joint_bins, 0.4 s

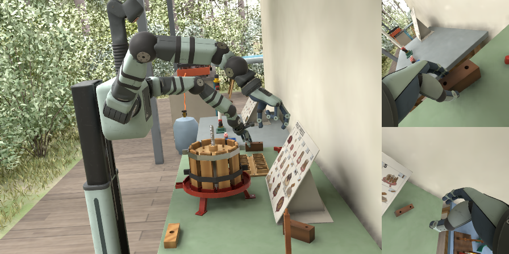R joints 151 35 17 88 44 -14 -25, 576 -399 386, 0 0 -100, 92 -39 0, 57, tips 13 4 104, 20 74 105, 5 74 105, -8 34 55. L joints 89 38 25 54 32 10 33, 568 547 38, 31 -4 -95, -13 -99 0, 38, tips 13 -11 105, 20 -63 106, 5 -61 105, -8 -34 55. Torso joints 755. Base. Camera 427 -1552 686, -8 97 -24, 99 6 -10

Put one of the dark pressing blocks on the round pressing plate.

128 128 128 128 128 128 128 182 128 128 128 128 128 128 128 128 128 128 128 128 128 128 128 128 128 128 128 53 128 126 127 128 131 127 128 130 127 128 128 128 128 128 128 128
